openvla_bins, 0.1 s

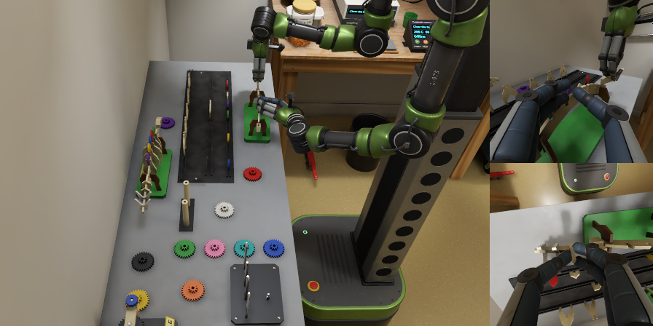R 47 -318 1676, -6 80 59, 1 59 -81, 0, tips 0 -6 144, 12 10 146, -12 10 146. L 61 -209 1539, -70 -49 52, 70 -34 62, 3, tips 0 11 146, 12 -10 147, -12 -10 147. Base. Camera 1945, 5 -69 -72

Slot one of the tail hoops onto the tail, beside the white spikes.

128 129 128 128 128 128 0 128 128 128 128 128 128 128 128 128 128 128 128 128 128 128 5 128 128 128 128 128 128 128 128 128 128 128 128
